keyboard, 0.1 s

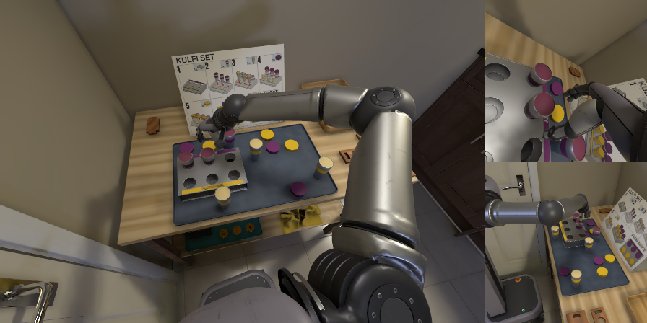R -104 498 421, 0 100 0, -86 0 51, 67, tips 13 -1 105, 20 79 105, 5 79 105, -8 34 52. Base. Head -19 55. Camera 1423, 0 82 57, 100 0 0

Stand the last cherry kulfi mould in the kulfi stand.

> d12 w17 z2 thumb -1 0 0
